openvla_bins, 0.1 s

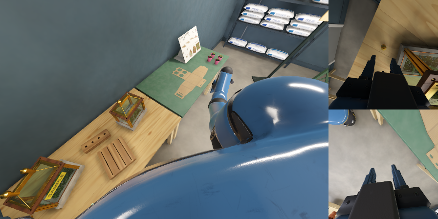R 421 -133 938, 0 54 84, -28 -81 51, 46. L -788 561 530, 0 54 84, 29 -80 52, 44. Base. Camera 894, 0 -54 -84

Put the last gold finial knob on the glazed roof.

128 132 134 128 128 128 126 128 132 134 128 128 128 118 128 128 128
